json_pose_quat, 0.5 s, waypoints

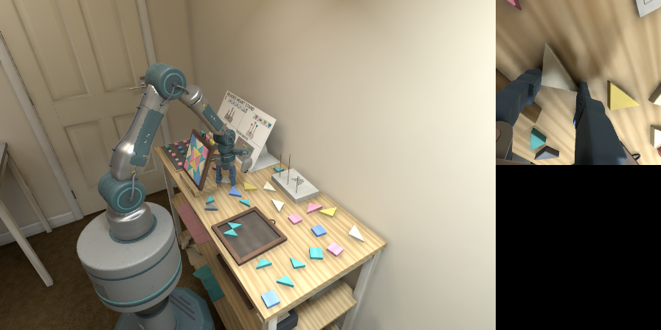R 505 -111 17, 3 -10 -99, 28 -95 10, 59. Base. Camera -342 -813 840, 68 49 -55, 58 -82 -1
{"arm": {"position": [0.505, -0.111, 0.017], "rotation": [0.052, 0.988, 0.143, 0.007], "gripper": 0.059}, "base": [0.000, 0.000, 0.000]}

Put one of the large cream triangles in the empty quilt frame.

{"arm": {"position": [0.502, -0.141, 0.049], "rotation": [0.050, 0.965, 0.257, 0.013], "gripper": 0.053}}
